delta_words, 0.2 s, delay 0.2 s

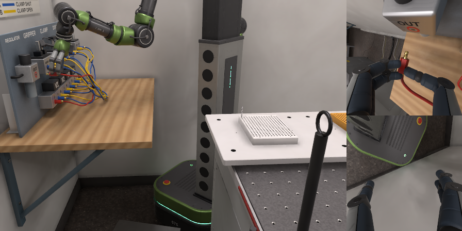R 285 722 1755, -39 92 11, -91 -40 12, 126, tips 0 -75 146, 12 74 147, -12 74 147. L -458 274 1112, -16 83 -53, -21 49 84, 2, tips 0 8 127, 12 -14 132, -12 -10 129. Base. Camera 1346, 0 37 93, 100 1 0

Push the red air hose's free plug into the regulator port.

R right 0t500500500i500500500m500500500 L left 15 down 1 near 2 cw 1 tipright 1 close 2t500487491i500516490m500508495 B500500500
